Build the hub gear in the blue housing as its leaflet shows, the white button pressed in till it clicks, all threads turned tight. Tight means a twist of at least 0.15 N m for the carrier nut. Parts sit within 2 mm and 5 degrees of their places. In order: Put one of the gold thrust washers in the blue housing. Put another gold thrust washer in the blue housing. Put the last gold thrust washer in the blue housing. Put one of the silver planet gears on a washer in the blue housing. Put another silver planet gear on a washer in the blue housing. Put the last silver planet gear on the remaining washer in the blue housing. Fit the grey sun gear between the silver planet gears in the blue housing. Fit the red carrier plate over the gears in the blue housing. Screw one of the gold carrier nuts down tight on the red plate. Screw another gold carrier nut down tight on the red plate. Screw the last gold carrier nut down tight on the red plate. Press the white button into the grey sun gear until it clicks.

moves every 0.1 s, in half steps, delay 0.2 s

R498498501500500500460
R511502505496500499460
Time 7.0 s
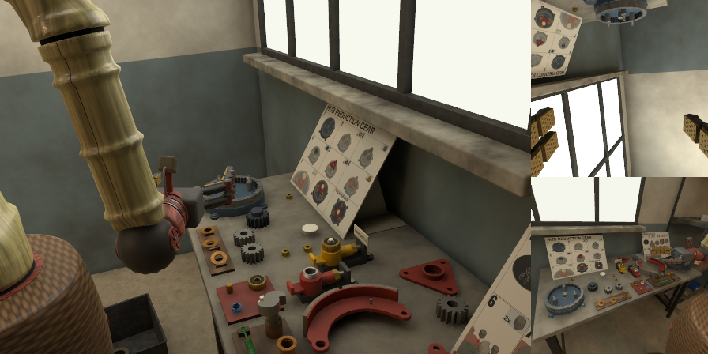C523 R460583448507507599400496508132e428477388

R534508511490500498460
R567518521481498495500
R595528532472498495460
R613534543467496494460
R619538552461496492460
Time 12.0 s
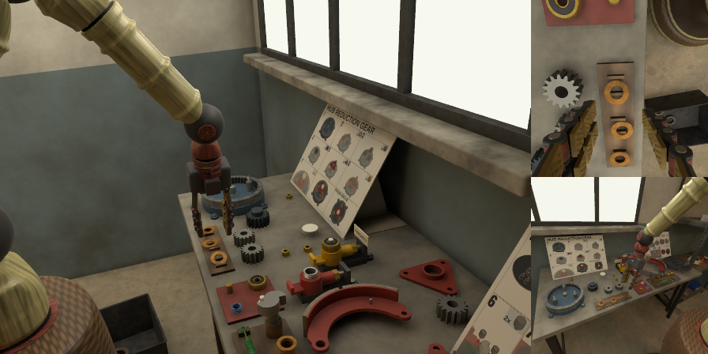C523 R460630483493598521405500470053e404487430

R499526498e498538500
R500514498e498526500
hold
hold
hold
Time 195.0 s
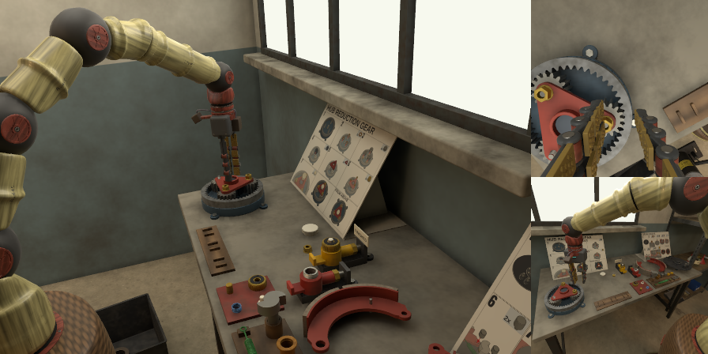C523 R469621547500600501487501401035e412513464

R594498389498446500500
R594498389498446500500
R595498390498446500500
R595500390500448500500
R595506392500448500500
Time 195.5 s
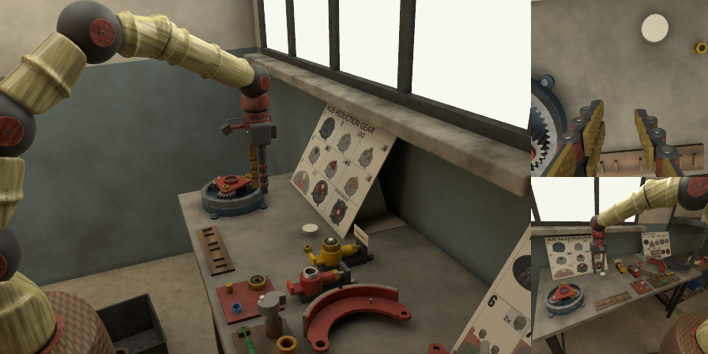C523 R493621519499600501533501405035e422512452

R588520396500450500500
R567552420499454498500
R544578447499462498500
R520582476499474498500
R506562493
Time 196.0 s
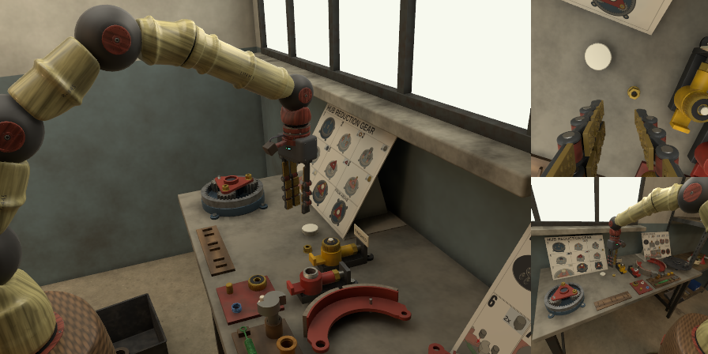C523 R514628495499600501569501427035e434517445

R496532499
R494510499
R498496500
R498496500500500500500
hold
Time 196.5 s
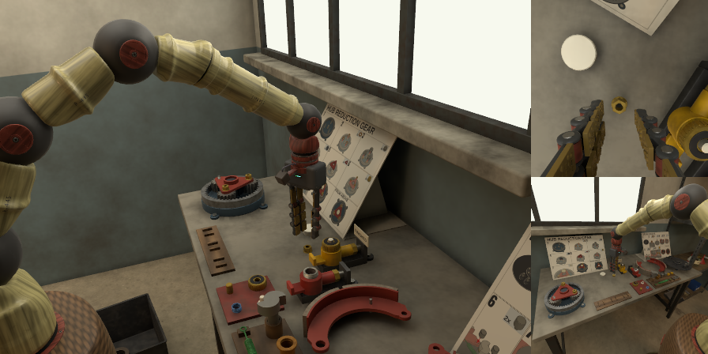C523 R516640493500600500574500433035e436520446

R498506500
R498520500
R498536500
R498544500
R498540500
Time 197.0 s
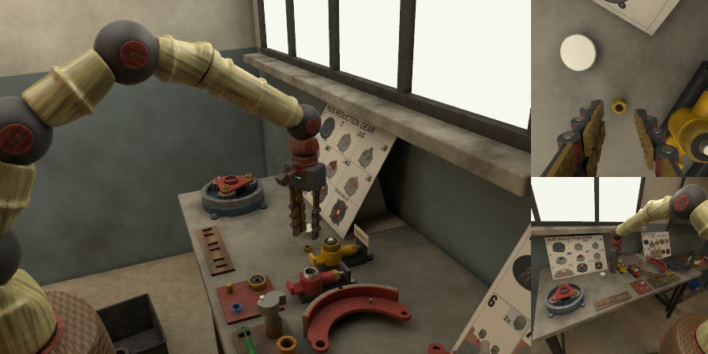C523 R516643494500600500574501433035e438522447

R496532499
R497516497
R499504498
hold
R498496500500500500474
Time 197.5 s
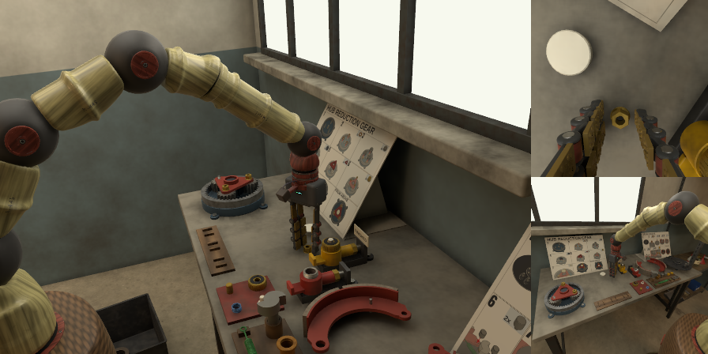C523 R516651494500600500574500433035e440525448

hold
hold
hold
hold
hold
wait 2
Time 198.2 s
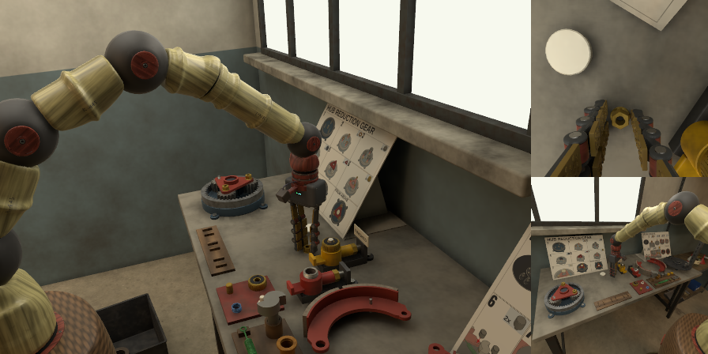C523 R516651494499600500574500433019e440526448

hold
hold
hold
hold
hold
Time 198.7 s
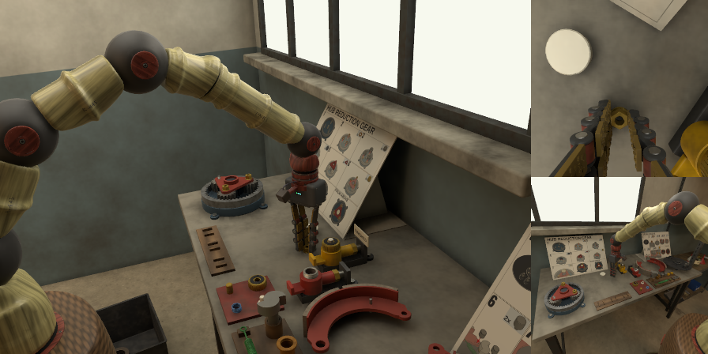C523 R516651494499600500574501433018e440526448

hold
R498496500
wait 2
R498472500
R498442500500498500500
R500404502500480500500
R495388505500458500500
R484384523500432500500
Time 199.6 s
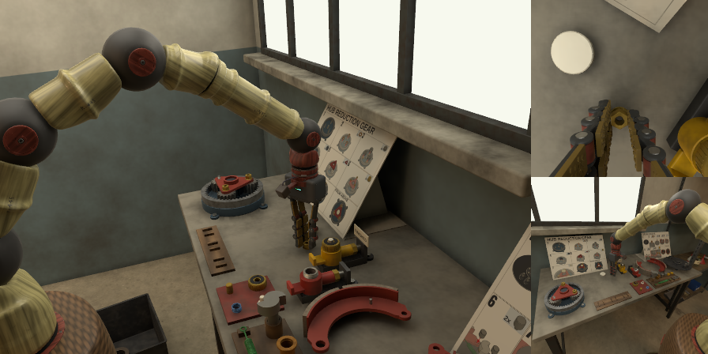C523 R516644494500600500575500434018e437521447

R466396545500414500500
R445428573500402502500
R432458592500398502500
R421486602501398502500
R420494606502398500500
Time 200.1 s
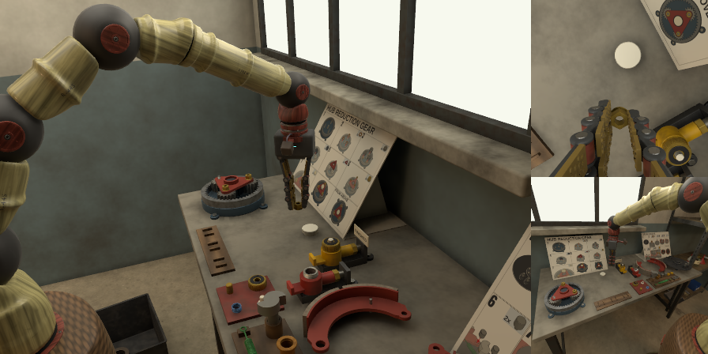C523 R508621505500600500600500495018e427513450

R421496604502398500500
R421496604502398500500
R421496604504398501500
R423496602504398501500
R423496602502396500500
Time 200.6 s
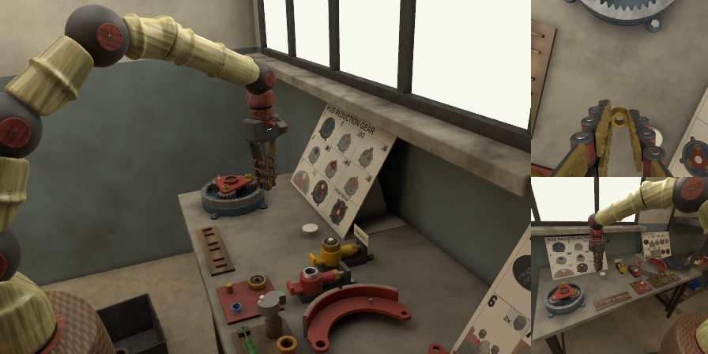C523 R488620532501600499566500575018e419515461

R421498602502396500500
R421498604502398500500
R423496602502398500500
R423496602502398500500
R424500599502402500500
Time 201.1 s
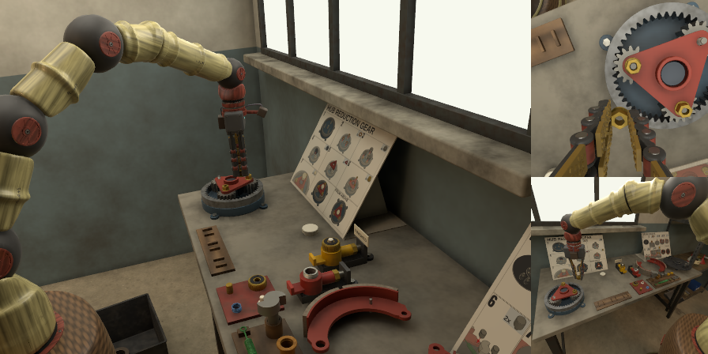C523 R468620559501600500483500599018e412520475

R433512586502416500500
R445528571502436500500
R469542542502462500500
R487544517502484500500
R498530500
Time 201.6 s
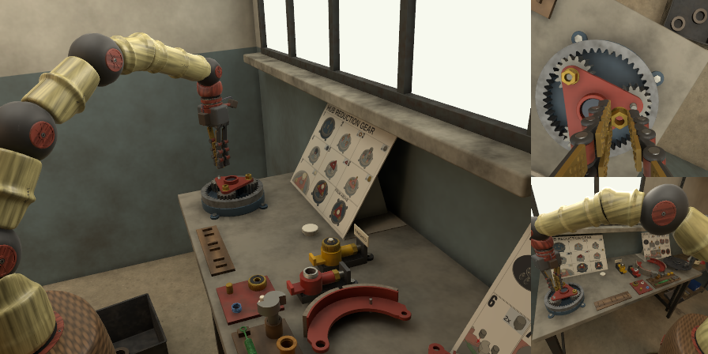C523 R452624581501600501422501563018e407530488

hold
hold
R499494496500500500500
hold
hold
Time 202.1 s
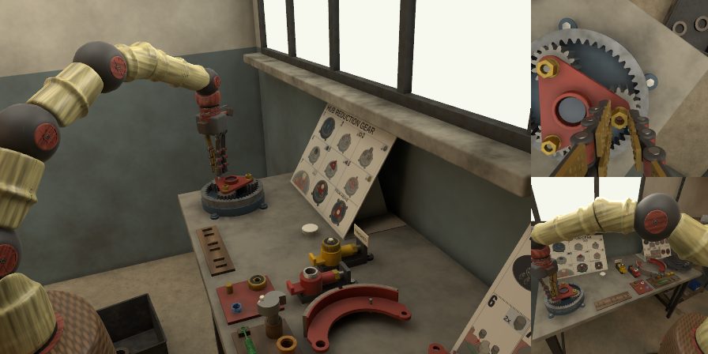C523 R451629582501600501420500560018e407532489

hold
hold
R499496498
hold
hold
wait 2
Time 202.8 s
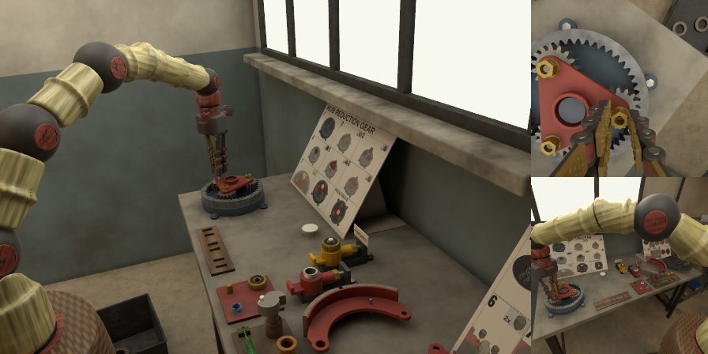C523 R451630583501600501420500560018e407532489

hold
R501496496
R501494494
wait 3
R499502498
R497506497
R497506495
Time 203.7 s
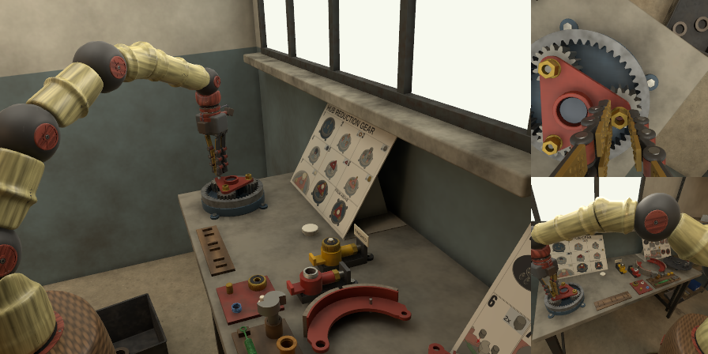C523 R451629582501600501420500560018e408532489

R499504496500500500500
R499502496
R499504498
hold
hold
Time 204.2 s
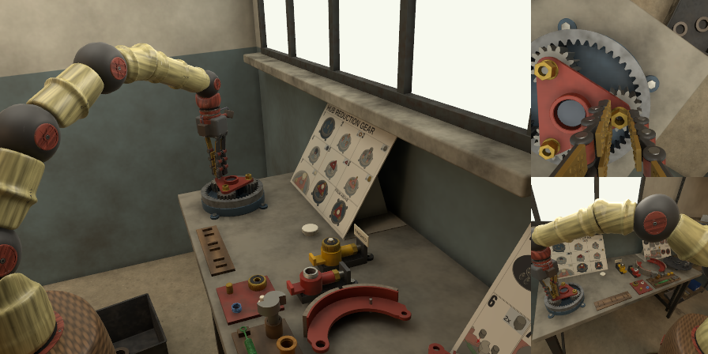C523 R451631582501600501420500560018e408532489

R499502498500550500500
R499502496500598500500
R499502496500626500500
R499502496500630500500
R499502496500630500500
